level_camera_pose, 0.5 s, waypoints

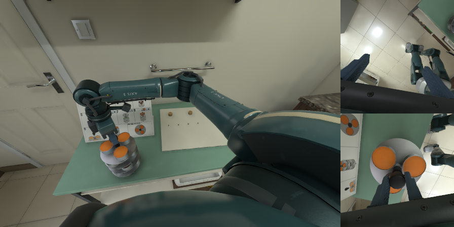R -228 377 277, 0 100 0, 60 0 -80, 30. L -471 96 -106, 0 100 0, 83 0 56, 110. Base. Head -34 41. Camera 598, 0 66 75, 100 0 0
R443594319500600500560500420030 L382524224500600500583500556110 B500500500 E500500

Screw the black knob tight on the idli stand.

R443594319500600500550500414042
